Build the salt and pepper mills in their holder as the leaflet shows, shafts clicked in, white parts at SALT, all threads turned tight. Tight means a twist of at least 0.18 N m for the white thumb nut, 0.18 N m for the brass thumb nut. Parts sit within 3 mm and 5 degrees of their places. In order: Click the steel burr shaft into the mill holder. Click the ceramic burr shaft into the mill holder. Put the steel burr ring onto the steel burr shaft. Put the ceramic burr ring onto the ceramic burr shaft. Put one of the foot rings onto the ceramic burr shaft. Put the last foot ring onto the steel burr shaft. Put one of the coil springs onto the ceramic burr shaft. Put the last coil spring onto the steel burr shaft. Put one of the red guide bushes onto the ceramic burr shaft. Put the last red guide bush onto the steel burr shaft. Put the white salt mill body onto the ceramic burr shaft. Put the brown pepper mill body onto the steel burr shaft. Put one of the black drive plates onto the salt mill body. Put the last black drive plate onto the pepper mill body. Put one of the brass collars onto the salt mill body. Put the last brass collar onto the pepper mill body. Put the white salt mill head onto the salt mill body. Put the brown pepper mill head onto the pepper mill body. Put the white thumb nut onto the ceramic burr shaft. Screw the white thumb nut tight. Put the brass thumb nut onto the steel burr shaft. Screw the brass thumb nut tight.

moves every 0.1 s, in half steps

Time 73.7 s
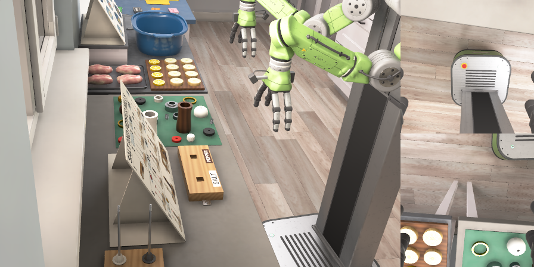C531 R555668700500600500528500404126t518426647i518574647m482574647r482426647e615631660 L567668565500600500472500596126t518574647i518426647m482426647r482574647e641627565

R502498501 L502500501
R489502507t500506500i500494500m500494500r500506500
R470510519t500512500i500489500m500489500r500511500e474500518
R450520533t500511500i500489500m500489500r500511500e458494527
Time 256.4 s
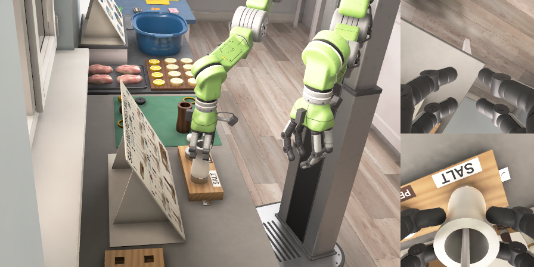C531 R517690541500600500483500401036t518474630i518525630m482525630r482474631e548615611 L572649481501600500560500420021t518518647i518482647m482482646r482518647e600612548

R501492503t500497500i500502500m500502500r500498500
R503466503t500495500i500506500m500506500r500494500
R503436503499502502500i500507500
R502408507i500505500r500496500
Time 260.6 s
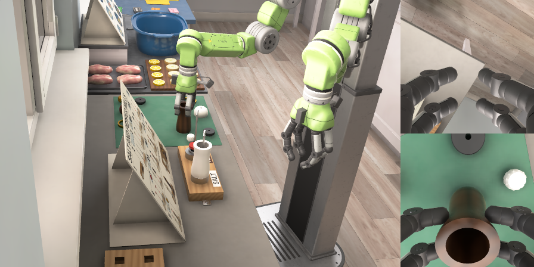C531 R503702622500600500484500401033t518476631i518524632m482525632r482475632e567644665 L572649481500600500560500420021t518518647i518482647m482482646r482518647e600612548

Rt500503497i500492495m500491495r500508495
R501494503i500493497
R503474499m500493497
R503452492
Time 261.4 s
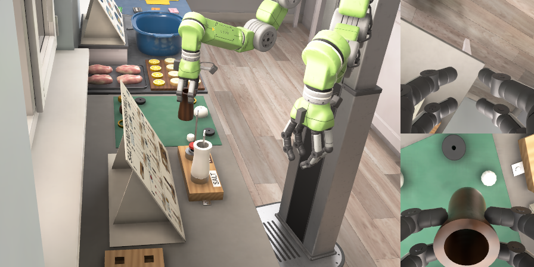C531 R504684614499600500484500401032t518475630i518524630m482524630r482475630e563641661 L572649481501600500560500420021t518518647i518482647m482482646r482518647e600612548

R513412435
R513412435
R513412435
R514414433
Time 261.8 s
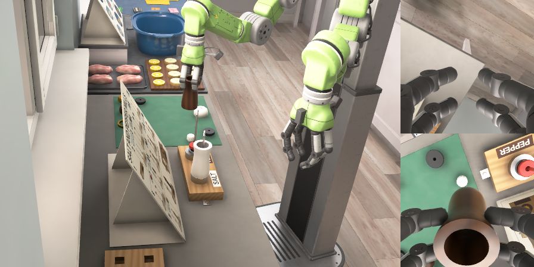C531 R507666600500600501484500401032t518475630i518524630m482524630r482475630e557631652 L572649481501600500560500420021t518518647i518482647m482482646r482518647e600612548

R516418427
R517424423498502499500
R516438421
R516454421
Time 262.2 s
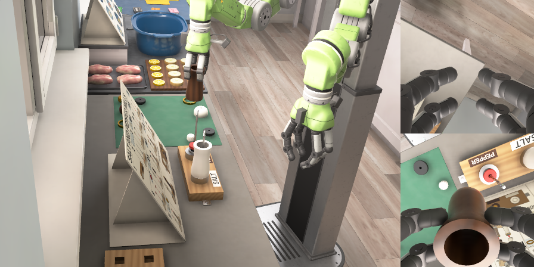C531 R509652586500600501483501402032t518475630i518524630m482524630r482475630e553616641 L572649481501600500560500420021t518518647i518482647m482482646r482518647e600612548

R512474436
R509490457
R508512473
R507524481
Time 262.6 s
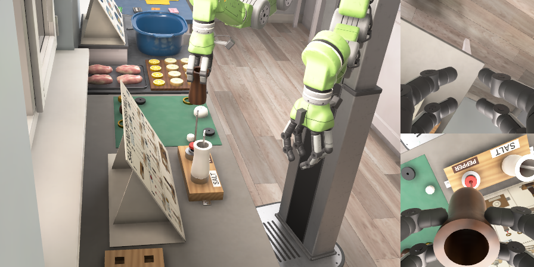C531 R512648572500600501483501402032t518475630i518524630m482524630r482475630e551613633 L572649481501600500560500420021t518518647i518482647m482482646r482518647e600612548

R503520491
hold
hold
hold
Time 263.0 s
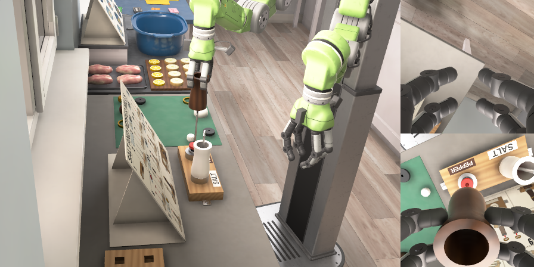C531 R512651570500600500483500402032t518475630i518524630m482524630r482475630e551615631 L572649481501600500560500420021t518518647i518482647m482482646r482518647e600612548

R501516504
R501536503e502522505
R501562503e507526509
R501582503
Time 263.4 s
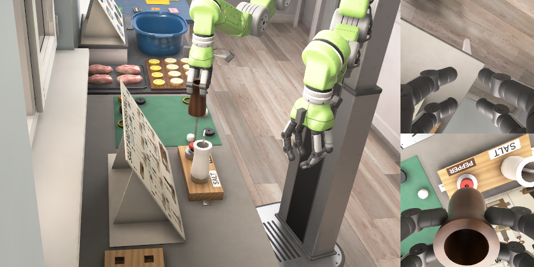C531 R512658570500600500483500401032t518475630i518524630m482524630r482475630e551619632 L572649481500600500560500420021t518518647i518482647m482482646r482518647e600612548

R501596503
R501596503
R503586503
R502572505
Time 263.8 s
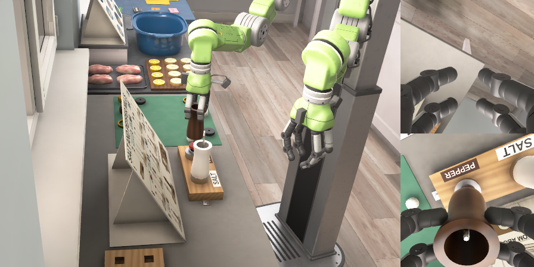C531 R512678570501600501483501402032t518475630i518524630m482524630r482475630e553628634 L572649481501600500560500420021t518518647i518482647m482482646r482518647e600612548

R501552503
R501540503
R501532503
R501526504
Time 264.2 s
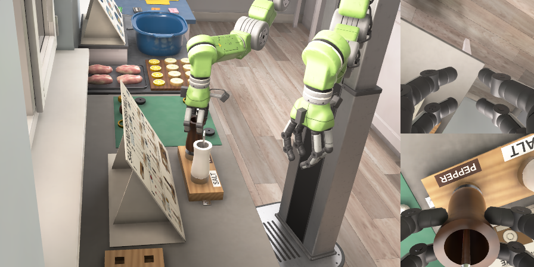C531 R512688570500600500483500402032t518475630i518524630m482524630r482475630e553631635 L572649481500600500560500420021t518518647i518482647m482482646r482518647e600612548

R501514503
hold
R501498503
hold
Rt500502499i500495498m500495498r500506498
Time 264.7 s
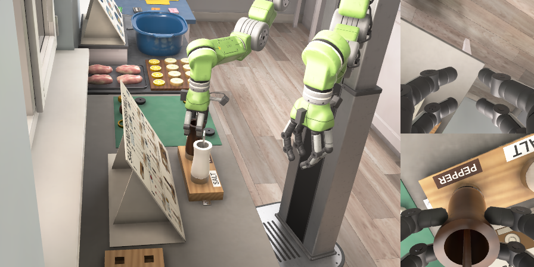C531 R512690570500600500483500402032t518475630i518524630m482524630r482475630e553632636 L572649481501600500560500420021t518518647i518482647m482482646r482518647e600612548

Rt500501500i500498500m500498500r500502500
Rt500499500i500501500m500501500r500499500
Rt500499500r500499500
Rt500498500i500502500m500502500r500498500
Rt500497500i500502500m500502500r500498500
R501494503t500493502i500506500m500506500r500494500
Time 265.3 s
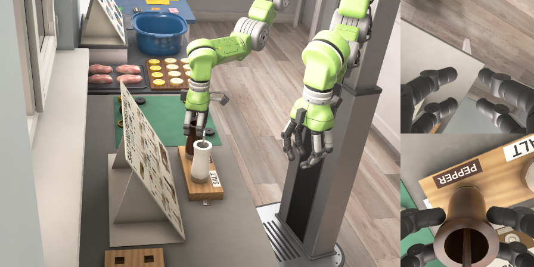C531 R512690570500600500483500402036t518473630i518526630m482526630r482473631e553632636 L572649481501600500560500420021t518518647i518482647m482482646r482518647e600612548

R501468503t500495500i500506500m500506500
R501438503r500496500
R501410503
R502402507
